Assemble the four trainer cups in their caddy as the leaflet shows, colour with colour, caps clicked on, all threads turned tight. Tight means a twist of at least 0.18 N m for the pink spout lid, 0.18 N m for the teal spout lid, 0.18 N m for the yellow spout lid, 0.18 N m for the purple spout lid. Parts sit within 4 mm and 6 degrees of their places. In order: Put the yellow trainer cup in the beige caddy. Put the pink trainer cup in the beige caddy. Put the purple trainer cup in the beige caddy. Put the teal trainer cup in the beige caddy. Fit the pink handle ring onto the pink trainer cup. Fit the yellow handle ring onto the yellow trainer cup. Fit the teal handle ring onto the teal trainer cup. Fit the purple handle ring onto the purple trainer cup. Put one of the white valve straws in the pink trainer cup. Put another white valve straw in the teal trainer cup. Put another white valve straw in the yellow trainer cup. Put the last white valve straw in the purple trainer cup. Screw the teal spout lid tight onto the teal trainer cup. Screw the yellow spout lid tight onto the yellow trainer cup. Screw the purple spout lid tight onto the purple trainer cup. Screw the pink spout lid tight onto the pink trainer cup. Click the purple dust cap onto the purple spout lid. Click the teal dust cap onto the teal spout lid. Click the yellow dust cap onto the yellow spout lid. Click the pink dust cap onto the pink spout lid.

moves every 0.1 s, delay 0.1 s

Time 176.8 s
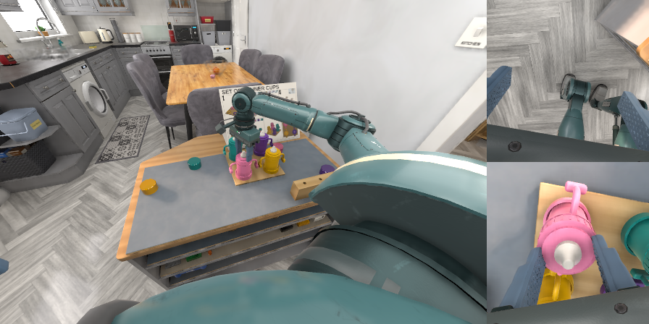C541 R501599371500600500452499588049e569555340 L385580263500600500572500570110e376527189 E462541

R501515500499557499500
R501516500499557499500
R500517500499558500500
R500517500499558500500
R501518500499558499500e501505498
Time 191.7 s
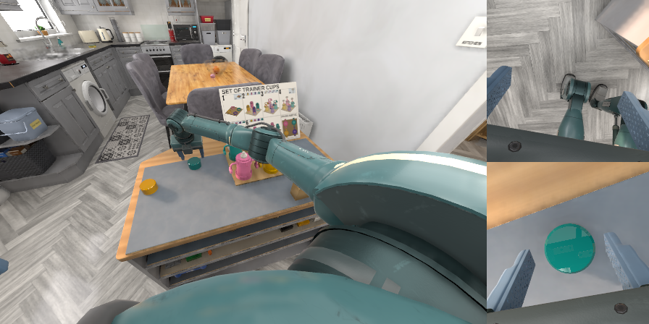C541 R446617388495595530598499518072e516563337 L385580262500600500572500570110e376527188 E462541

R500518500
R500510500
hold
hold
R500500500500500500472
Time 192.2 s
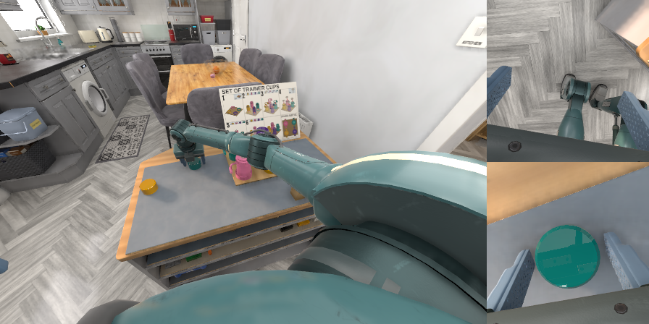C541 R446623387495595530598499518072e515565336 L385579262500600500572500570110e376527188 E462541

hold
hold
hold
hold
hold
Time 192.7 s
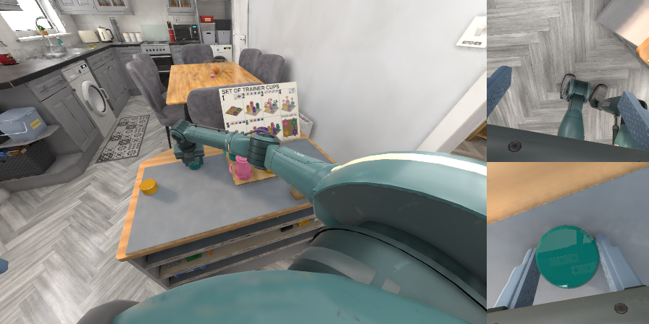C541 R446623387495595530598499518053e515565336 L385579262500600500572500570110e376527188 E462541

hold
hold
R502489500500500500492
R505478501
R514466505
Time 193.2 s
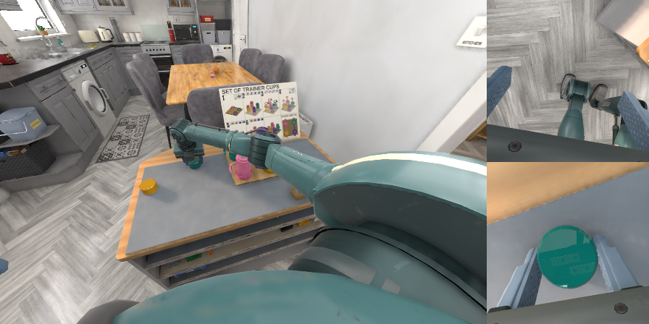C541 R446620387495595530598500518052e516565336 L385580262500600500572500570110e376527188 E462541

R523461507
R532458510
R536460510e534484512
R539463512e535484510
R541465512e534485508
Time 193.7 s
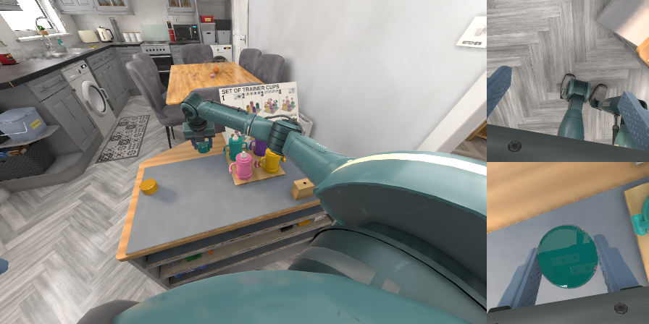C541 R462599392495595530598500518052e532557343 L385580262500600500572500570110e376527188 E462541

R543467513e535487505
R545470513e534486504
R547476514e535490501
R547484514e534493499
R537500511
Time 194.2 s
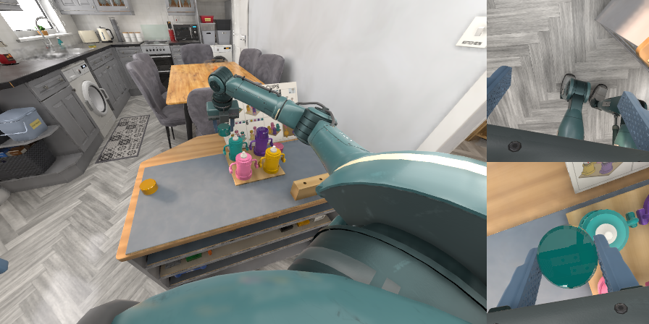C541 R486585399495595530598500518052e551551344 L385579262500600500572500570110e376527188 E462541

R523514507
R510515503
hold
hold
hold
R500510500
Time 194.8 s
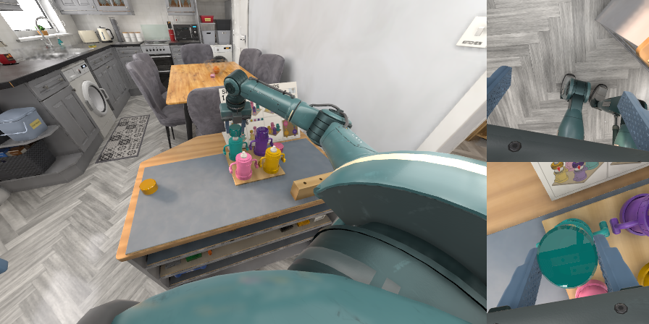C541 R492589401495595530598499518052e556552343 L385579262500600500572500570110e376527188 E462541

R499520500500499500500
R500522500
R500515500
R500512499
R500512500
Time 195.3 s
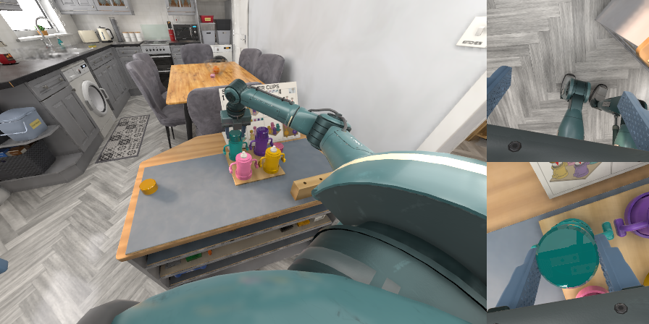C541 R492596401495595530598499519054e557555343 L385579262500600500572500570110e376527188 E462541

R500512500
R500514500
hold
hold
R500506500
R500500500
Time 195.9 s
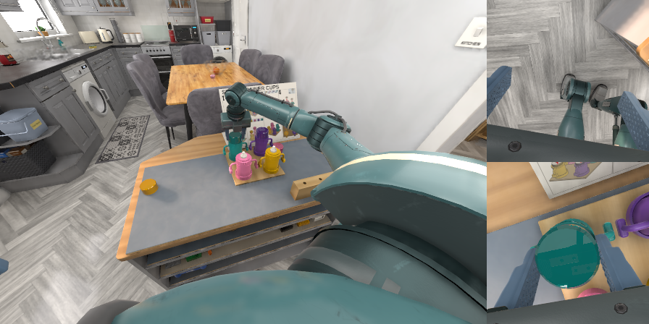C541 R492597401494595531598500519056e557556343 L385580262500600500572500570110e376527189 E462541

R500496500
R500493500
R500493500
hold
hold
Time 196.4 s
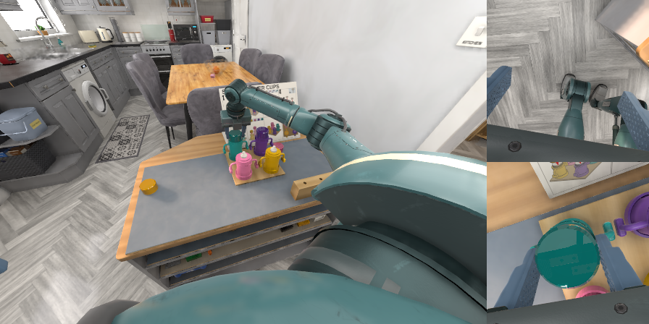C541 R492595401495595530598499519056e556555343 L385579262500600500572500570110e376527188 E462541

R500503500
R500506500500500500517
R500505500
hold
hold
R500499500
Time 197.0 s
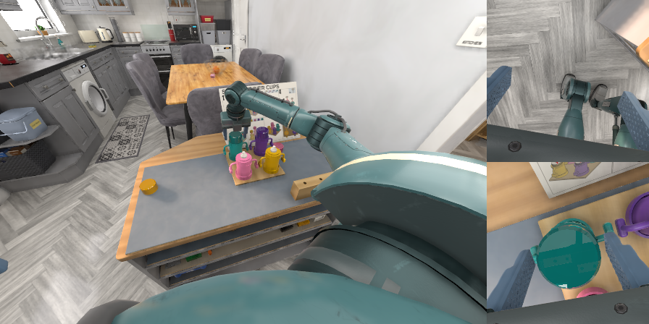C541 R492597401495595530598499519073e556556343 L385579262500600500572500570110e376527188 E462541

R500491500
R498480499
R491472494500499500500
R481472489500498500500
R469482482500497500500
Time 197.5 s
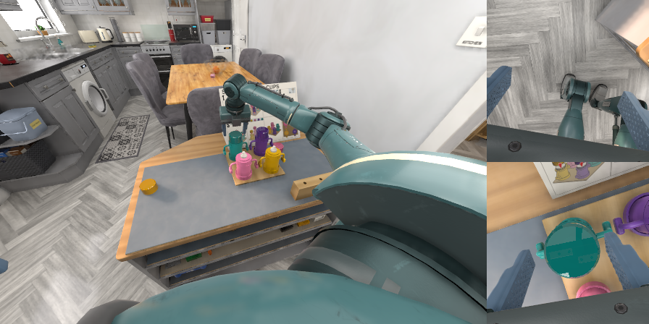C541 R490588400494595530598499520073e553553344 L385579262500600500572500570110e376527188 E462541

R459495476500496500500e475497503
R454504474500495499500
R454507474500495500500
R455510474500495500500
R455511473500495500500
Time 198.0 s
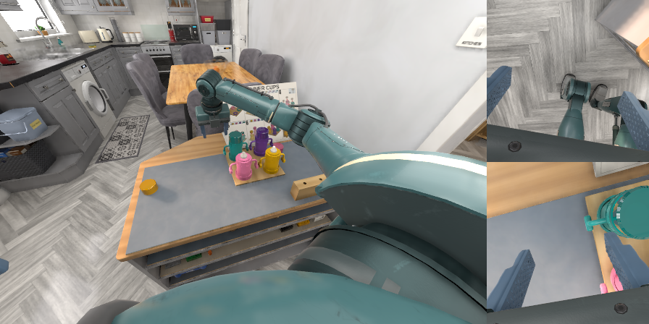C541 R468588387492595530596499527073e539554344 L385580262500600500572500570110e376527188 E462541

R455512474500495500500
R454512474500495500500
R455513474500495500500e465503492
R455514474500495500500e465502490
R456515475500496501500e465503488
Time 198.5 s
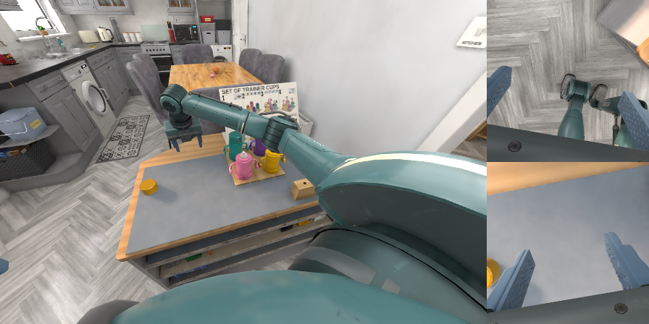C541 R445594374490595529593498536073e520556341 L385580262500600500572500570110e376527188 E462541

R456516475500496501500e464502486
R456516475500495500500e463503482
R456517475500495500500e462503479
R457519474500495501500
R460520477501495501500
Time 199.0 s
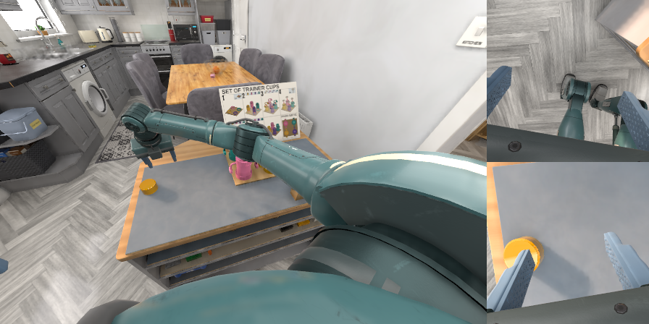C541 R422602361488595527590499543073e500557331 L385579262500600500572500570110e376527188 E462541

R467520481
R476518486500498500500
R488512493
hold
R500500500
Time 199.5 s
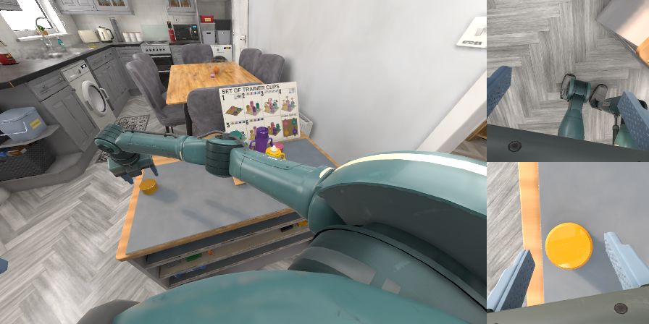C541 R409610353487595527588499547073e490558322 L385579262500600500572500570110e376526188 E462541

hold
R499502500
R500512500
R500522500
R500527500
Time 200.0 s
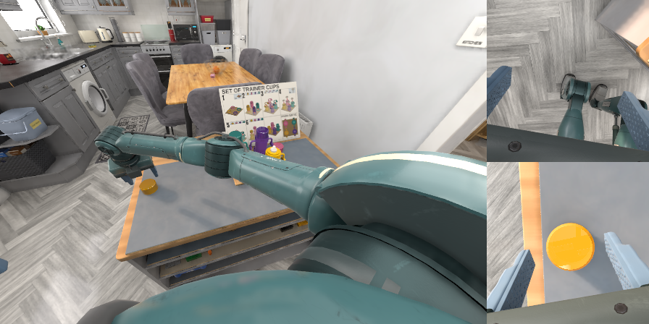C541 R409614353486595527588499548073e490560321 L385579262500600500572500570110e376527188 E462541

R499524500
R500517500
R500510500
R500504500
hold
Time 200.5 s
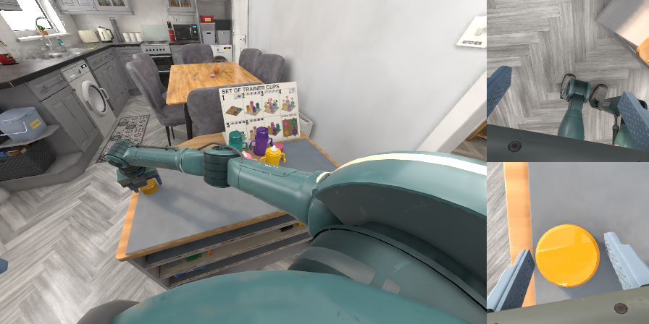C541 R409623353486595527588499548073e489563319 L385579262500600500572500570110e376527188 E462541

hold
R500500501500499500472
hold
hold
hold
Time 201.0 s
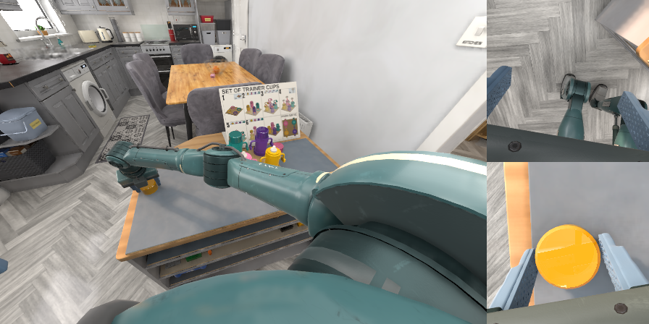C541 R409623353486595527588499548058e489563319 L385579262500600500572500570110e376527188 E462541

hold
hold
hold
hold
R501489500500500500491
R503477500
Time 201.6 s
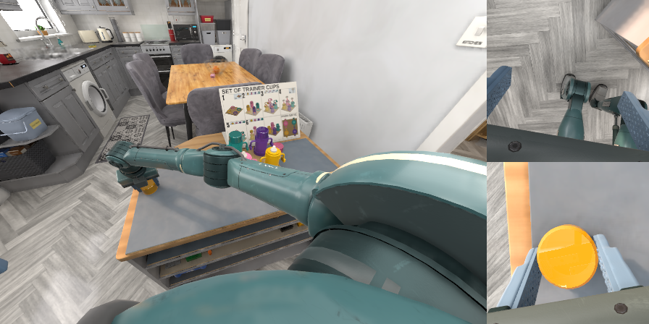C541 R409622353486595527588499548052e489563319 L385579262500600500572500570110e376527188 E462541

R511465502e517489520
R522461504e527489527
R535462508e538493531
R544468510e543495531
R549474511e547497528
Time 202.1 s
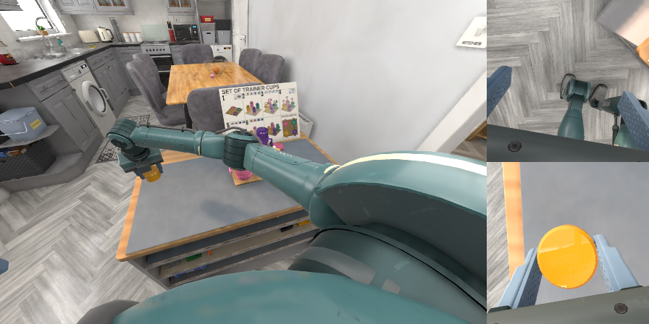C541 R422604356485595528587499548052e505559333 L385580262500600500572500570110e376527188 E462541

R551477511
R552481511
R553484512
R554485513
R554486513
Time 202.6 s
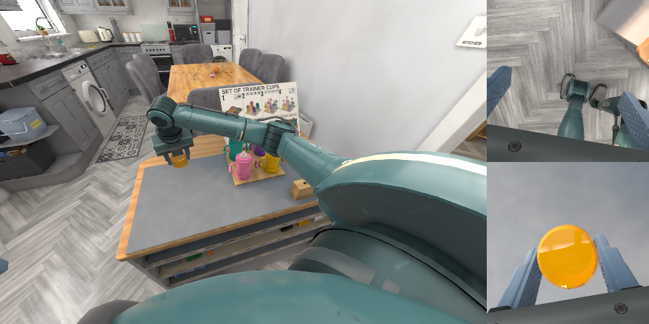C541 R449593362485595528588500548052e530558342 L385580262500600500572500570110e376527188 E462541

R555488512
R555489512
R555490512e552491499
R555491512
R555492513
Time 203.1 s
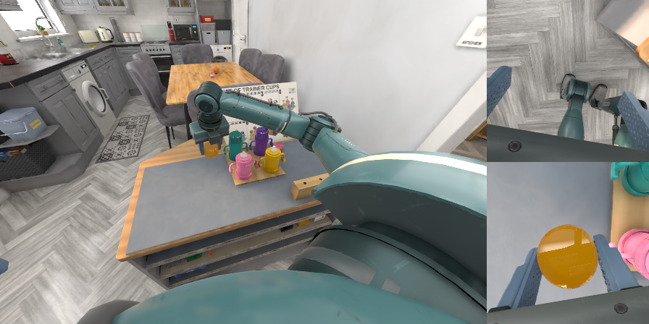C541 R477588368486595527588499548052e557555343 L385580262500600500572500570110e376527188 E462541

R555493513
R554494512
R555495512
R555497512
R555499513
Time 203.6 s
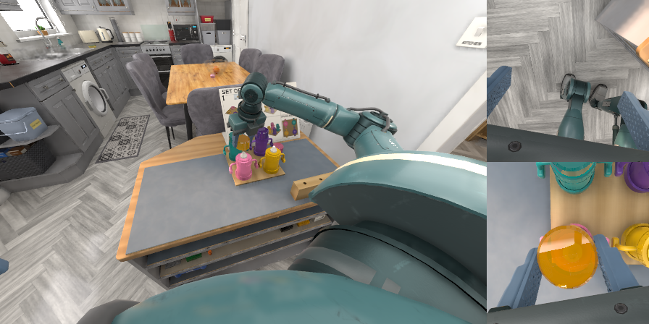C541 R503585374486595527588499548052e577551336 L385580262500600500572500570110e376527188 E462541

R555501513
R552504512
R543509510
R531513507
R517510504
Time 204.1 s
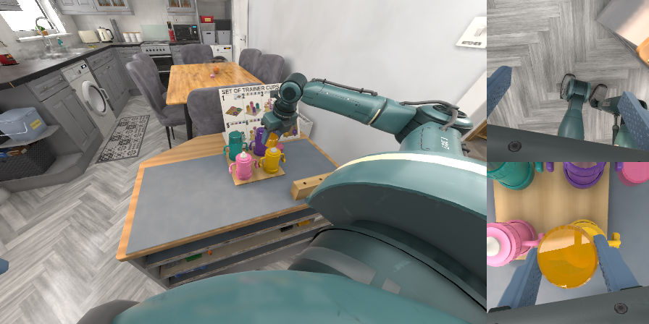C541 R528587380486595527588500548052e597542323 L385580262500600500572500570110e376527188 E462541

hold
hold
hold
R500511500
R500520499
R500521499
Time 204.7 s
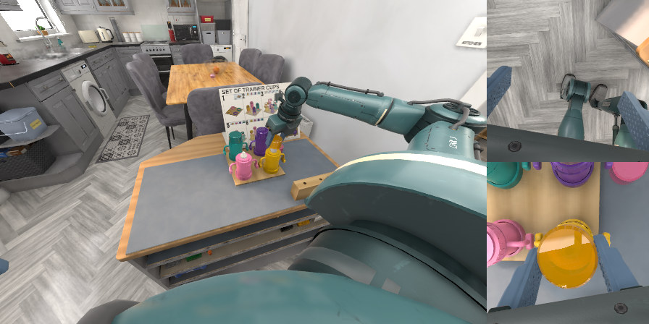C541 R531592380486595526588499548052e599540321 L385580262500600500572500570110e376527188 E462541

R500515499
R500511500
R500510500
R500510500
R500512500
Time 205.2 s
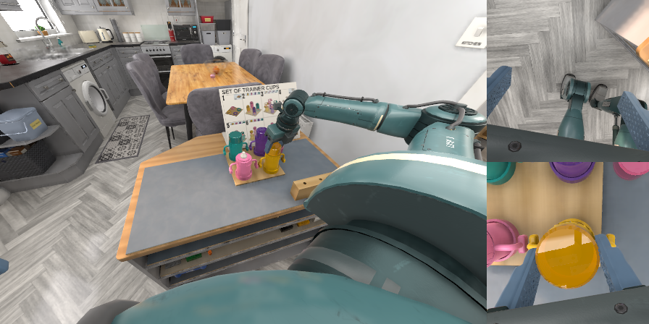C541 R531598380486595527588499548055e599541321 L385580262500600500572500570110e376527189 E462541

R500512500
R500511500
R500505500
R500500500499500500500
R500496500
R500493500
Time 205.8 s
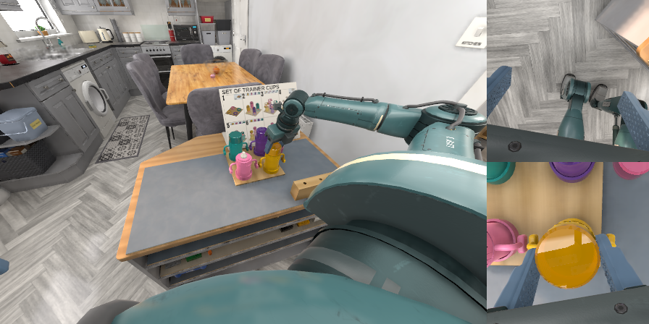C541 R531597380486595527588499548056e599541321 L385580262500600500572500570110e376527188 E462541

R500493500
hold
hold
hold
R500503500
R500506500500500500516
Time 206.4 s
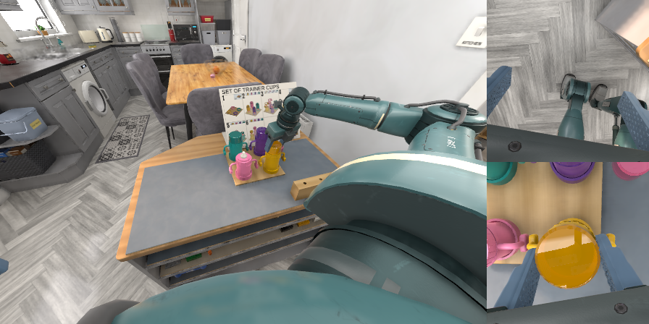C541 R531596380486595527588500548056e599541321 L385580262500600500572500570110e376527188 E462541

R500506500
hold
hold
R500498500
R500490500
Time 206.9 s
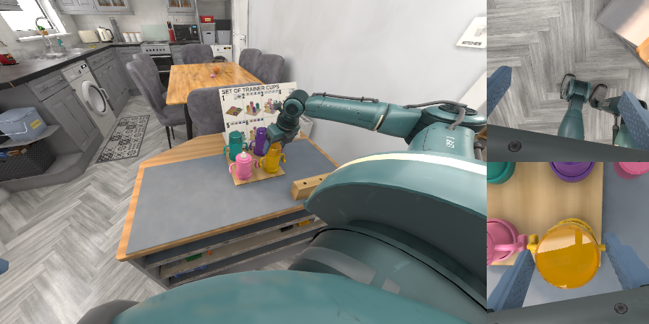C541 R531598380486595527588500548072e599541321 L385580262500600500572500570110e376527188 E462541

R500479501
R502469507500496499500
R505464514499492499500
R508473523498488498500
R511486529497484497500
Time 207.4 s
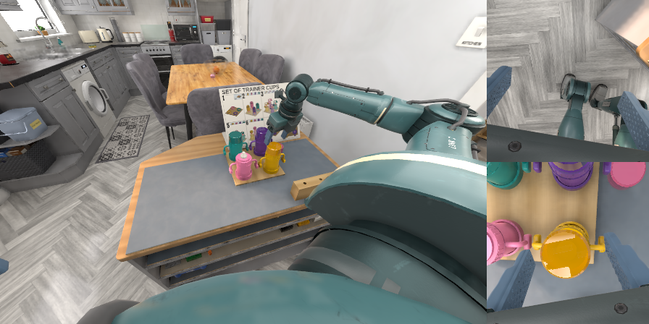C541 R532584384485596525584499555072e597541323 L385580262500600500572500570110e376527188 E462541

R512499533498482497500
R511506533498482497503
R511512533499482497500e479507517
R512517534499482498500
R513525534499482498500
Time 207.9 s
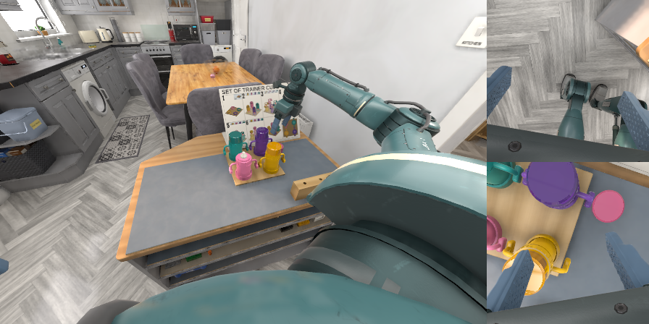C541 R538585401483597515562499578075e587546331 L385580262500600500572500570110e376527188 E462541

R512533532499482498500
R509540528499485499500
R508545523500488499500
R506543515500493499500
R504534508501496499500
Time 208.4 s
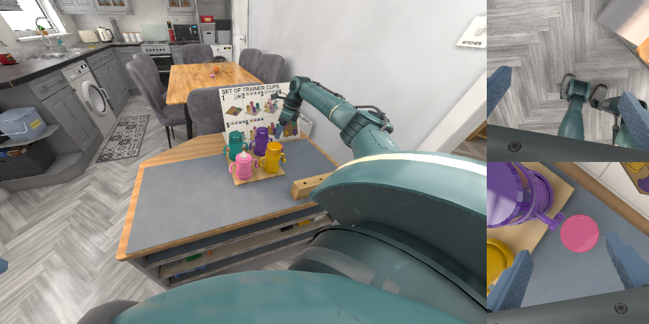C541 R543604415481598507539501592075e572553338 L385579262500600500572500570110e376527188 E462541

R501519503
R501507501
R500501501
hold
R500502500
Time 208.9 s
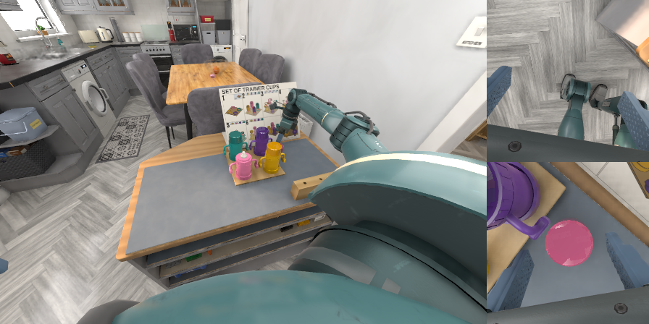C541 R544611416481598507537500593075e571555339 L385579262500600500572500570110e376527188 E462541

R500511500
R500522499
R500527500
R500525500
R500517500
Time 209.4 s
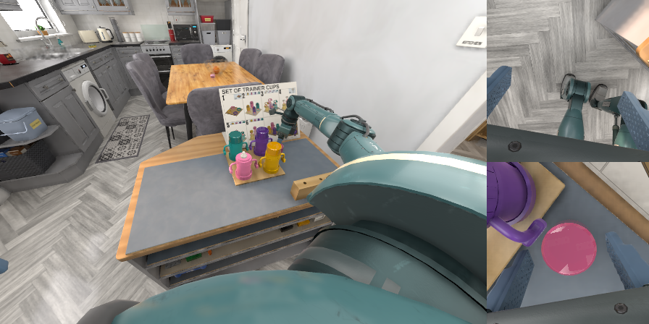C541 R544620416481598507537500593075e569558339 L385579262500600500572500570110e376527188 E462541

R500510500
hold
hold
hold
R500500500500500500469
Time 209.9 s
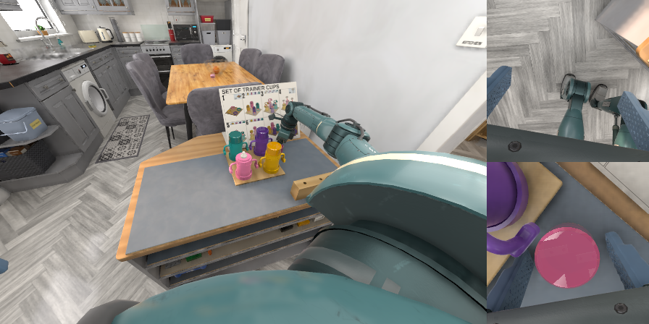C541 R544623416481598507537500593075e568559339 L385579262500600500572500570110e376527188 E462541

hold
hold
hold
hold
hold
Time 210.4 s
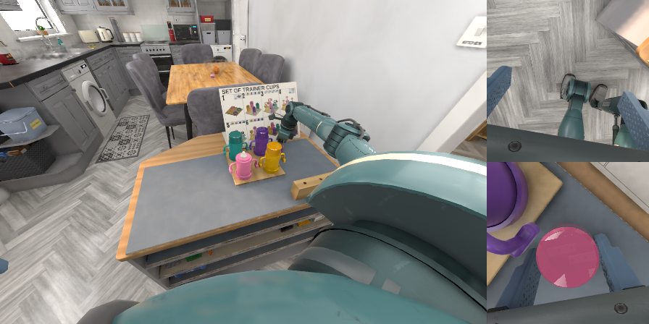C541 R544623416481598507537500593053e568559339 L385579262500600500572500570110e376527188 E462541

hold
hold
R500490500
R500477500
R501463500
R500454499
